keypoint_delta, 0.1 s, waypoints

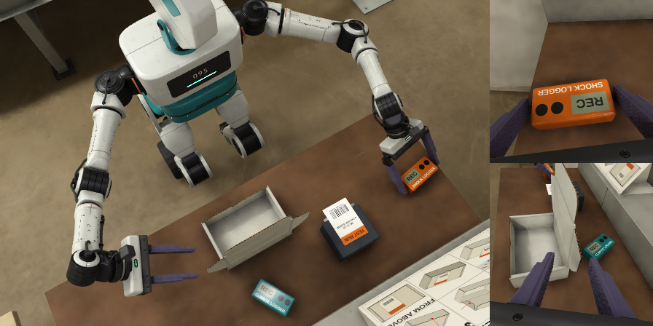R -193 1124 163, 78 62 12, 16 0 -99, 53. L 449 1311 444, 46 71 -53, -76 0 -65, 128. Base. Camera 1330, -5 93 35, 100 5 0

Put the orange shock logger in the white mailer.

R500500501502500498500499498 L500499501520499517478500479 B500500500
